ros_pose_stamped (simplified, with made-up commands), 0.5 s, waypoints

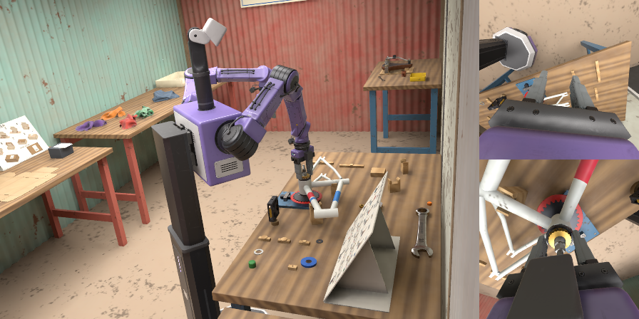R 444 -3 136, 0 0 -100, -98 -21 0, 53. L 474 351 317, 0 0 -100, 98 22 0, 46. Base. Camera -464 -1597 933, 34 87 -35, 91 -40 -13
right_pose: {position: {x: 0.4437, y: -0.0032, z: 0.1363}, orientation: {x: -0.777, y: 0.630, z: -0.001, w: 0.002}}
right_gripper: {position: 0.0526}
left_pose: {position: {x: 0.4736, y: 0.3511, z: 0.3169}, orientation: {x: -0.624, y: -0.782, z: 0.000, w: 0.001}}
left_gripper: {position: 0.0457}
base: {forward: 0.0000, left: 0.0000, turn_left: 0.000}

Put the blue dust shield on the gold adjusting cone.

right_pose: {position: {x: 0.4433, y: -0.0035, z: 0.1586}, orientation: {x: -0.773, y: 0.635, z: -0.002, w: 0.002}}
left_pose: {position: {x: 0.4740, y: 0.3513, z: 0.3166}, orientation: {x: -0.624, y: -0.782, z: 0.000, w: 0.001}}
base: {forward: 0.0002, left: 0.0000, turn_left: 0.000}
